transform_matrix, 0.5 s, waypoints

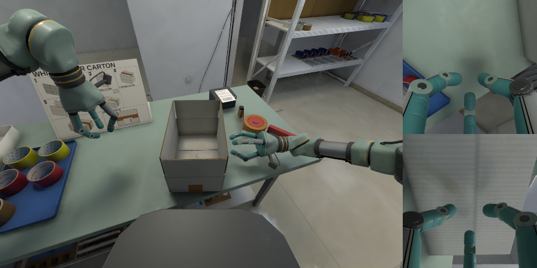R 486 -122 103, 1 100 0, 50 -1 87, 44, tips 0 -30 147, 26 15 146, -26 15 147. L 447 296 219, 0 -1 -100, 15 -99 1, 27, tips 0 22 146, 19 -11 146, -19 -11 147. Base. Head 0 46. Camera 106 0 551, 69 0 -72, 0 -100 0
right matrix: -0.867 0.498 0.010 0.486 0.008 -0.007 1.000 -0.122 0.498 0.867 0.002 0.103; gripper: 0.044; thumb: 0.000 -0.030 0.147; index: 0.026 0.015 0.146; middle: -0.026 0.015 0.147
left matrix: 0.989 0.147 -0.005 0.447 0.147 -0.989 -0.011 0.296 -0.006 0.010 -1.000 0.219; gripper: 0.027; thumb: 0.000 0.022 0.146; index: 0.019 -0.011 0.146; middle: -0.019 -0.011 0.147
base: 0.000 0.000 0.000
head: -0.001 0.800

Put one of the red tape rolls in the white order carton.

left matrix: 0.987 -0.163 -0.002 0.441 -0.163 -0.987 -0.007 0.448 0.000 0.008 -1.000 0.164; gripper: 0.028; thumb: 0.000 0.021 0.146; index: 0.019 -0.010 0.147; middle: -0.018 -0.010 0.147
head: 0.002 0.800
